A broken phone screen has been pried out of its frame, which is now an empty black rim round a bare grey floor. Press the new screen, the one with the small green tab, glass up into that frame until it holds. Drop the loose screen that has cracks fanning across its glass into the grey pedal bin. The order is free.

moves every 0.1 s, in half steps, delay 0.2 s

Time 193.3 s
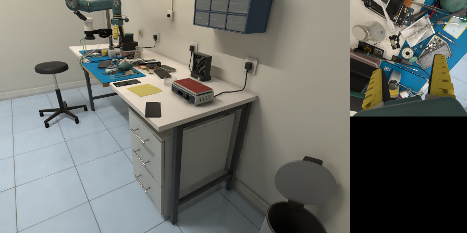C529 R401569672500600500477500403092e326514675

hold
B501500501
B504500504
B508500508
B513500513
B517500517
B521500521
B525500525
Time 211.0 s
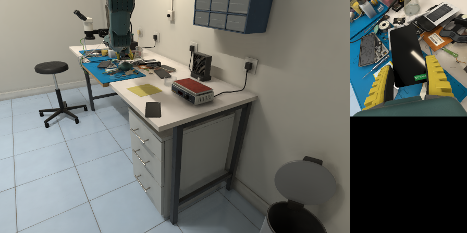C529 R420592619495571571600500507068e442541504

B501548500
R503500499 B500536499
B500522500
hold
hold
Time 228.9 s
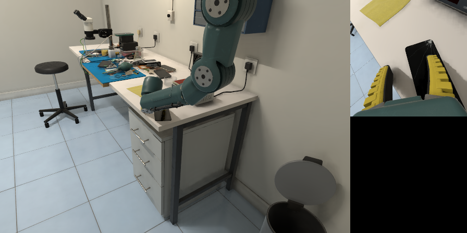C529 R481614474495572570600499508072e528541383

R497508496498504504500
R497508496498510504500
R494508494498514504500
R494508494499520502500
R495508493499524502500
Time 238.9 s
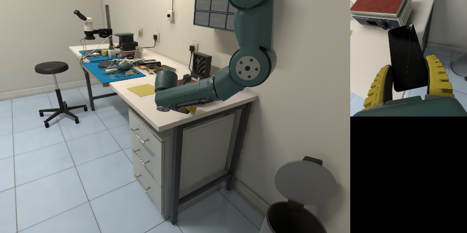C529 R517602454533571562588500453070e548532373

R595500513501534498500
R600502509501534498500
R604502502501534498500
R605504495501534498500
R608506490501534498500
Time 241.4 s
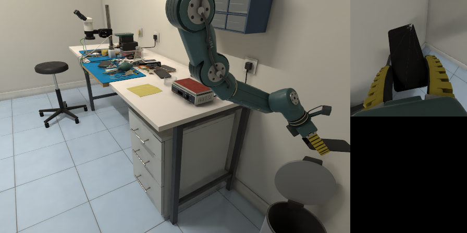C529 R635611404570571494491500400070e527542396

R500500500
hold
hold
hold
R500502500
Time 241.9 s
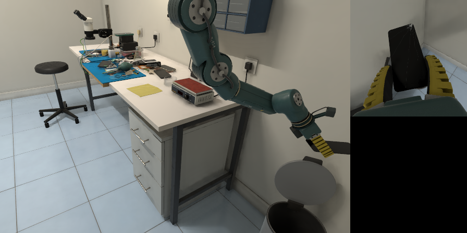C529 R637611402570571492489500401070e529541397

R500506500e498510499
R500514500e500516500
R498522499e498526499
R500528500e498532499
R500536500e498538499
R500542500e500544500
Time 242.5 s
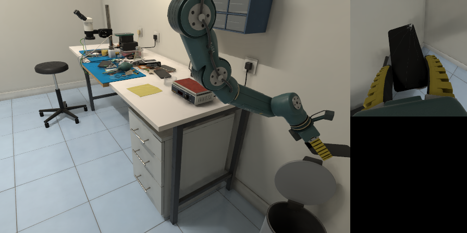C529 R637615402570571492489500401070e529544396

R500550500e500548500
R500556500e502548501
R500558500e504546500
R500552500e502546501
R500544500e498546499
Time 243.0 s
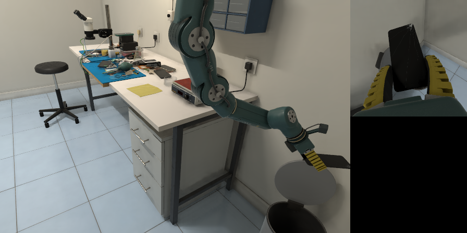C529 R637630402570571492489500401070e529559397

R500544500e498546499
R500546500e500546500
R500546500e500546500
R500544500e500546500
R500546500e500546500
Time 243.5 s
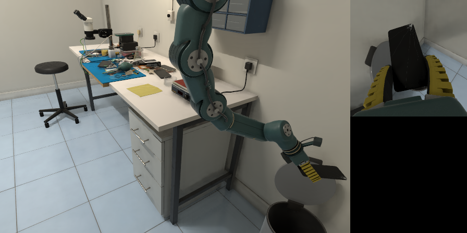C529 R637641402570571492489500401070e529569397

R500546500e500546500
R500542500e498546499
R500542500e498544499
R500546500e500544500
R500544500e500544500
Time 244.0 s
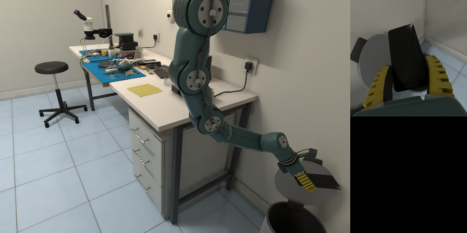C529 R637653402570571492489500401070e529581397

R500542500e500544500
R500540500e498544499
R500542500e500544500
R500544500e500544500
R500544500e500544500
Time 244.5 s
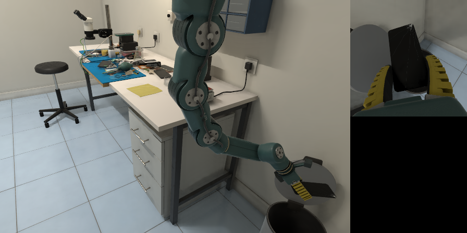C529 R637666402570571492489500401070e529595397

R500542500e500544500
R500544500e500544500
R500546500e500544500
R500546500e500544500
R500542500e500544500
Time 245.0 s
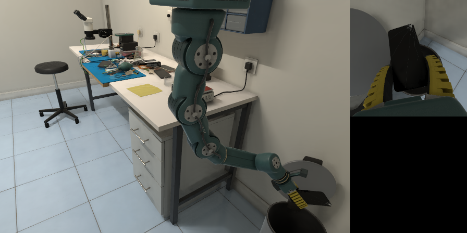C529 R636678402570571492489500401070e529607397

R500542500e500544500
R500542500e500544500
R500542500e500544500
R500540500e498542499
R500534500e496540498
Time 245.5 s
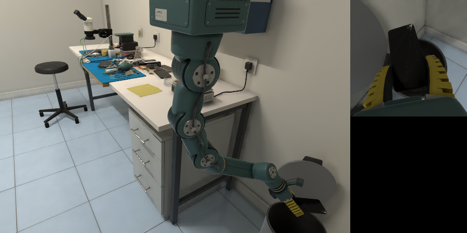C529 R637689402570571492489500401070e529617397

R500526500e496536500
R502518501e498524499
R500510500e500512500
R500504500
hold
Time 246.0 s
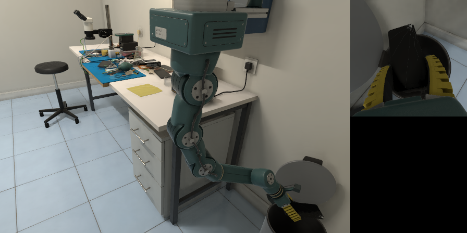C529 R637696402570571492489500401070e529626396

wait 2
R502526496501500507500
R502550492502500513500
R505554491503500515500
R502544492503500515500
R500526496
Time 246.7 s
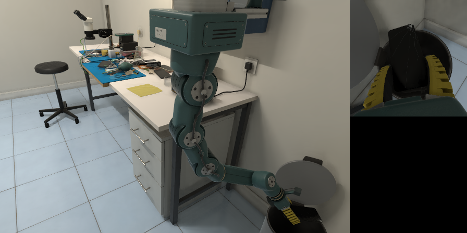C529 R637703401566575493489500401070e535626398

R498510499501500503520
hold
hold
hold
R500496500
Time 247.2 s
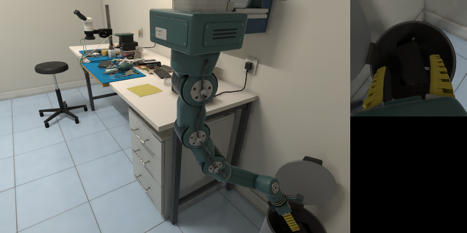C529 R637708401562579494490501401092e537625399

R491482500499500497500
R481464501498500495500
R469442503499500493500
R463428505499500490500
R463422505499500490500
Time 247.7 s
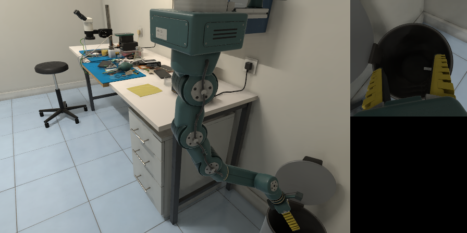C529 R634702401564577494490500401092e529626396

R466426504499500490500
R476442503499500490500
R483462502
R493480501
R500492500501500498500
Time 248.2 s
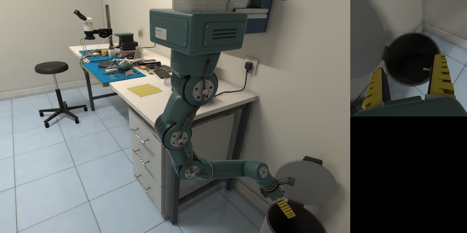C529 R626685402569572493490500401092e515625392

R500500500
hold
hold
hold
hold
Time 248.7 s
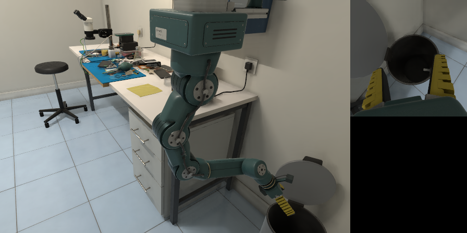C529 R625683402570571493490501401092e513625391

hold
hold
hold
hold
hold
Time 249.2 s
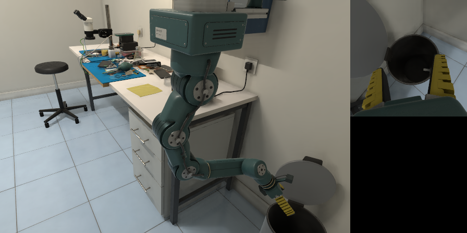C529 R625683402570571493490501401092e513625391

hold
hold
hold
hold
hold
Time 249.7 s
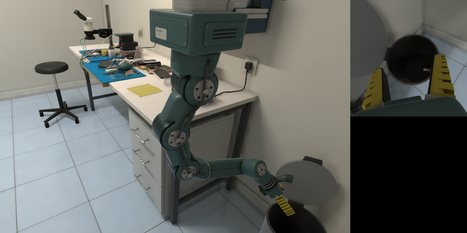C529 R625683402570571493490501401092e513625391

done
